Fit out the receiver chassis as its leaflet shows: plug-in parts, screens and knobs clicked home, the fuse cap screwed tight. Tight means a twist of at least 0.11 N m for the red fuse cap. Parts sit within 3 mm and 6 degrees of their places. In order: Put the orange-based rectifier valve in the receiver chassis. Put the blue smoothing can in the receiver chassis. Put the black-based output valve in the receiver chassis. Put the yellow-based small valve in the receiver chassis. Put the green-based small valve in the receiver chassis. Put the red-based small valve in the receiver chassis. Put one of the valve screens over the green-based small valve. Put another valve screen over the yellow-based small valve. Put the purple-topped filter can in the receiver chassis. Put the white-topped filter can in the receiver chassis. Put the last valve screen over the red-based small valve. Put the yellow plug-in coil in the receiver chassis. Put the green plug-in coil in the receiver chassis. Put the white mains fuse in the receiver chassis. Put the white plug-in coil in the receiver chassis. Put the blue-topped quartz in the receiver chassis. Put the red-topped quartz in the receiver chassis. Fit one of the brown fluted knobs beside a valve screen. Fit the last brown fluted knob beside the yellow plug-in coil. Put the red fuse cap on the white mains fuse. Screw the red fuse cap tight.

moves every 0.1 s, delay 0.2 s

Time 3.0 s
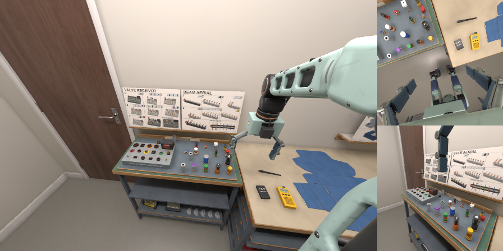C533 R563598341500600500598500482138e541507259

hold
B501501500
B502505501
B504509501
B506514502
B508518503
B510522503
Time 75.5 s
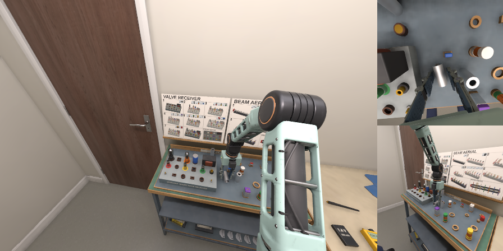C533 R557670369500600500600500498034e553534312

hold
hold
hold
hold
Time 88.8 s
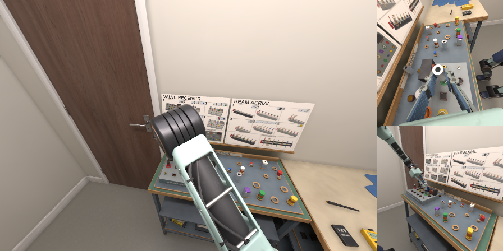C533 R518643373571571505507500400026e494541305

R500513500
R500509500
R500505500
R500502500
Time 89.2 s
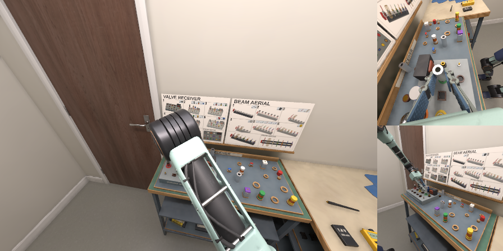C533 R518650373571571505507500400026e492545307

hold
hold
R500505500
R500510500
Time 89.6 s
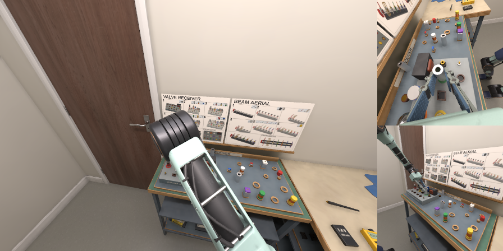C533 R518651373571571505507500400026e492545307

R499511500
R500511500
R500511500
R500514500
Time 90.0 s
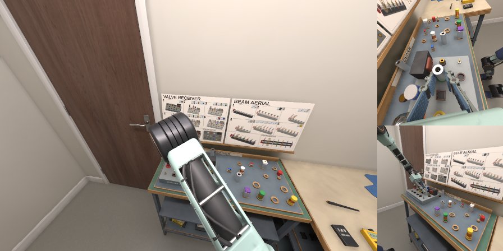C533 R518654374571570506507500400026e490547309

hold
R500514500
hold
hold
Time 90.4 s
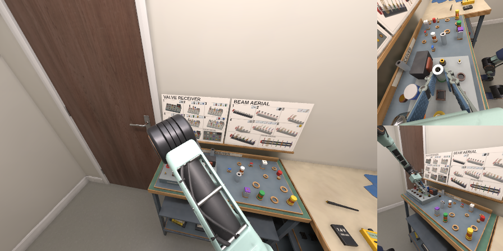C533 R518655374572569506507501400026e489548309

R500516500
R500518500
R500518500
R500519500
hold
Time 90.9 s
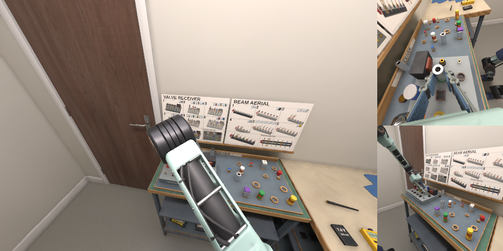C533 R518655374572569506507501400026e489549310

hold
R500509500
R501501500
R501499500
hold
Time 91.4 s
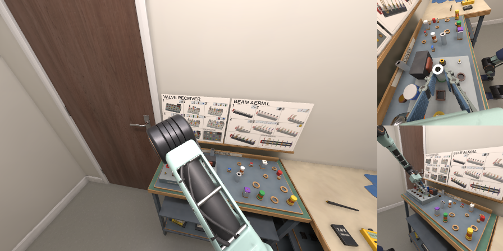C533 R518655373572569506507500400026e490548308

hold
R500499500500500500510
R500500500500500500509
hold
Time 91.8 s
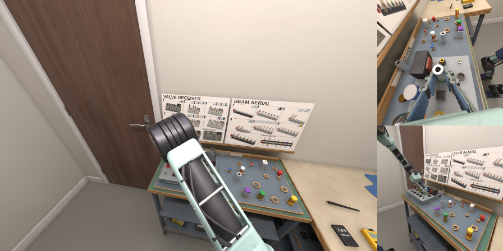C533 R518654373571570506507500400028e490547308

R500501500
hold
hold
R500492500
R500483500
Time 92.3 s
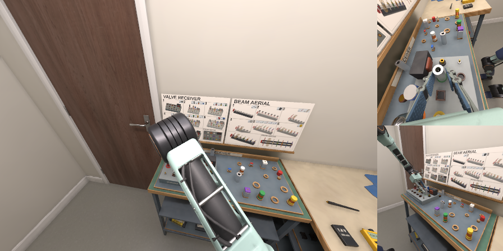C533 R518655373571570505507500400035e490547308

R502472499
R504466499
R513469498499498501500
R522476498497495503500
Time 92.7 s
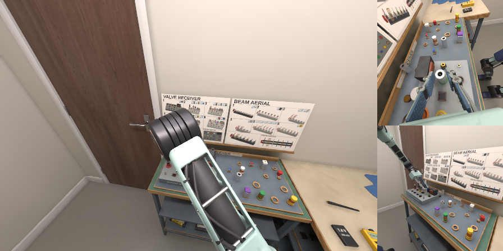C533 R519644373571570506508500400035e493541304

R526486497495491505500
R523494498494487506509
R521498498493485507500
R519501497493485508500
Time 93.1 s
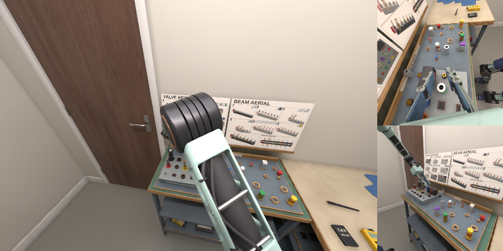C533 R529637372565576510521495402035e503530299

R519502498493485508500
R520502498493485508500
R519503498493485508500
R519504497492485508500
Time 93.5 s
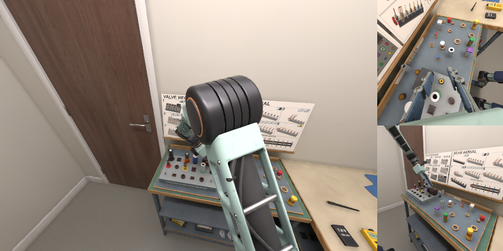C533 R537637371552584515544489411044e514522295

R519504497492485508500
R518504497493485508500
R518504497493485508500
R519505497493485508500
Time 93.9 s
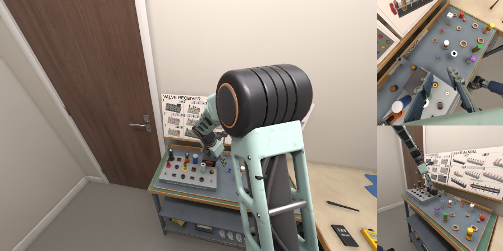C533 R545639369538591516564487425044e526518292

R519505498493484508500
R518505498493484508500
R518505497493484508500
R518506497493485508500
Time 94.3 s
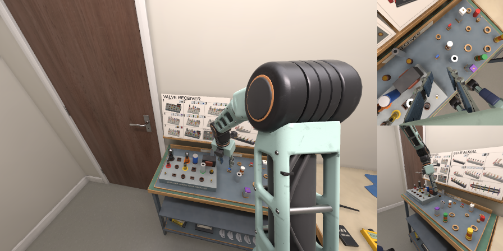C533 R554641368523596514582488443044e537517292

R519506497493485508500
R519506497493484508500
R519507497493484508500
R520510496493485508500
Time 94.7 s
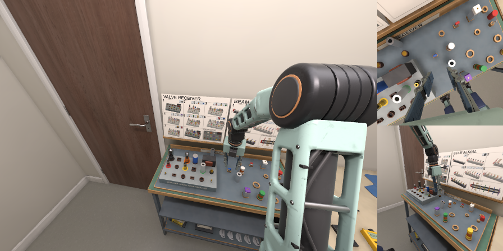C533 R561643367511599508592493461044e545518294

R523516496495489506500
R523520496497494503500
R516518497499497501500
R507513499
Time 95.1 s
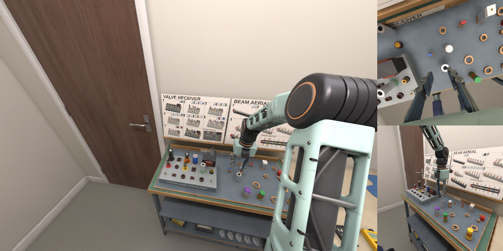C533 R571650365500600500598500480044e558524299

R502507499
hold
hold
hold
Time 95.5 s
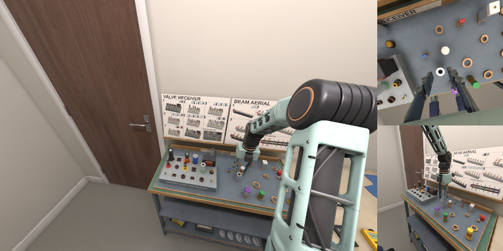C533 R573653365500600500598500481044e560526301

R500508500
R500516501
R500521500
R501521500500500500491
R500517499
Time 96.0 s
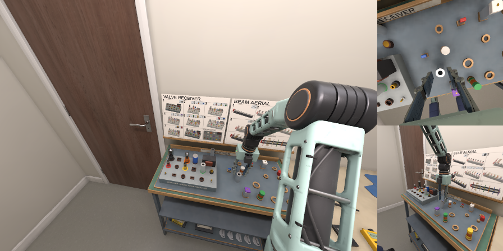C533 R573657365500600500598500481044e560527302

R500511500
R500505500
hold
hold
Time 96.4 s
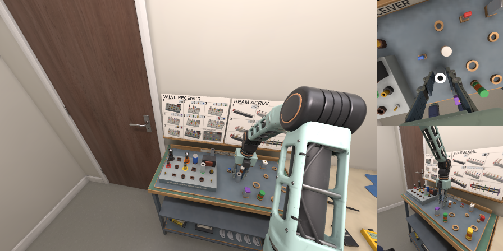C533 R573664365500600500598500481035e561531306

R500500500500500500481
hold
hold
hold
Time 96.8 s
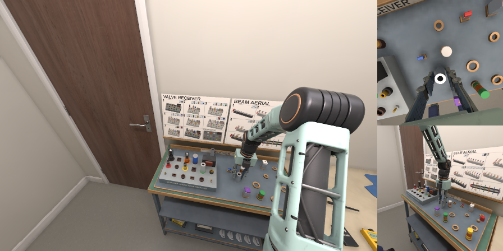C533 R573664365500600500598500481030e561531306

hold
hold
hold
hold
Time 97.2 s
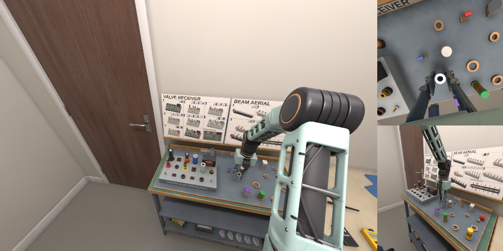C533 R573664365500600500598500481026e561531306

R499494500
R497487500
R491477502
R483471503e491487487
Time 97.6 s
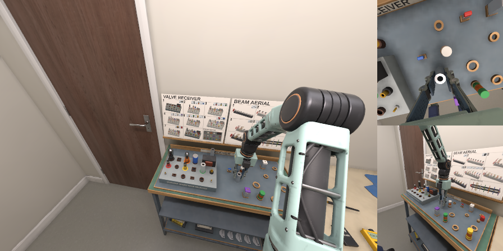C533 R573663365500600500598500481026e561529305

R472467505e486486487
R463468506e481488489
R456471508e479490492
R454476508e481493495
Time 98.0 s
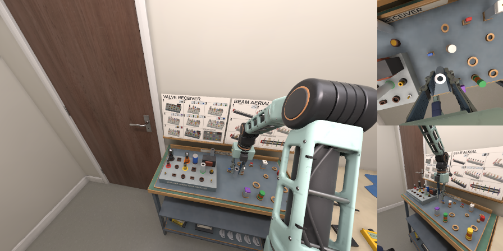C533 R566652366500600500598500481026e557525301

R452478509
R451479509
R450481508
R451482508
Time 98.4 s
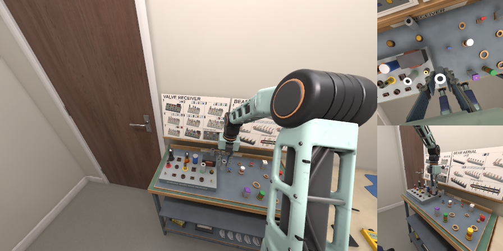C533 R544639370500600500598500481026e546521297

R452483508
R451483509
R449485509
R449489508
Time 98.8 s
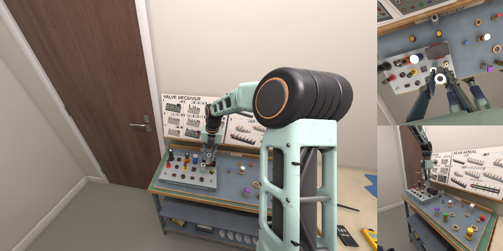C533 R522631374500600500598500481026e538521299

R452497508
R459505507
R471515506
R483521503
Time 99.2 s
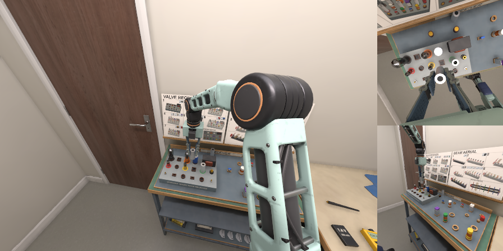C533 R501628378500600500598500481026e530525304

R494520501
R498514500
R500507500
hold
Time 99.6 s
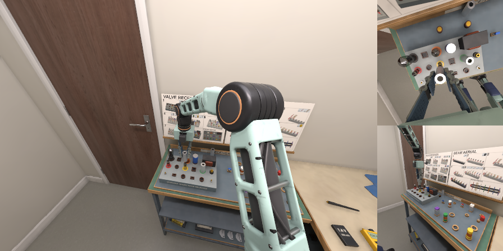C533 R495636379500600500598500481026e527528307

hold
hold
R501503500
R501507500
R501513500
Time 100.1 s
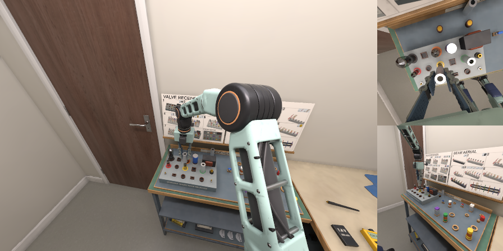C533 R495637379500600500598500481026e527529307

R500516500
R500518500
R500518500
R500515499
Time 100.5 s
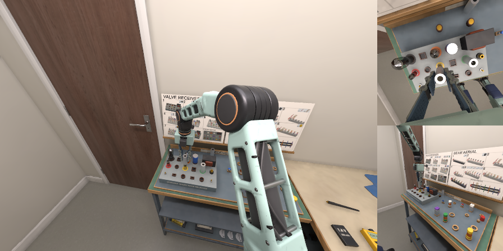C533 R495643379500600500598500481026e527531310

R500512499
R500508500
R500505501
hold
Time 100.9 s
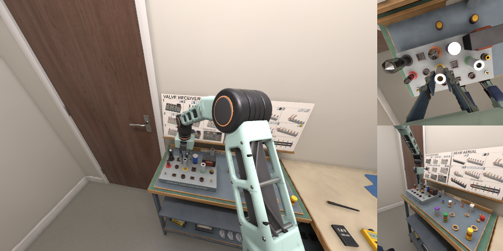C533 R495649379500600500598500481026e526533312

hold
R500500500
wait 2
R500501499
R500503499
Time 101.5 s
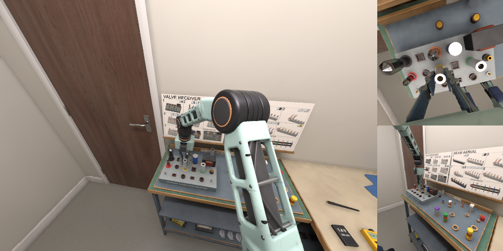C533 R495650379500600500598500481026e526533312

R500506500
R500508500
R500508500
R500508500
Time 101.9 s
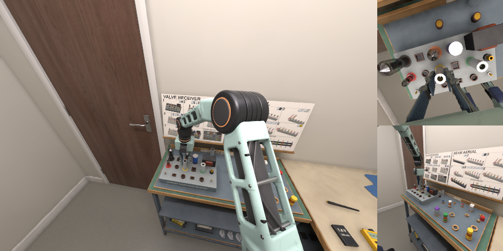C533 R495652379500600500598500481026e526534313

R500510500
R500513500
R500517500
R500520500
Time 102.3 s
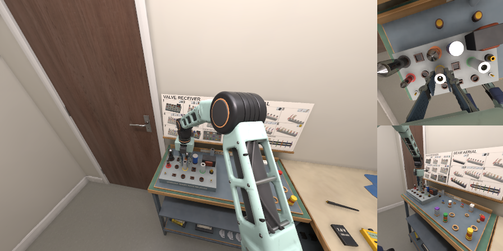C533 R494653380499600501598501481026e525534314

R500519499
hold
hold
hold
